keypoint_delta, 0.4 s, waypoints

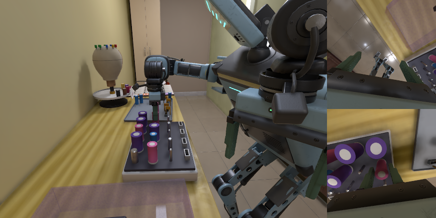R -44 313 689, -1 100 0, -5 -1 100, 40. L 164 195 217, 0 100 0, -69 0 73, 110. Base. Camera 414, -1 38 93, 100 2 0

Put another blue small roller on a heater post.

R500487501499501499499501499 L500500500 B500500500
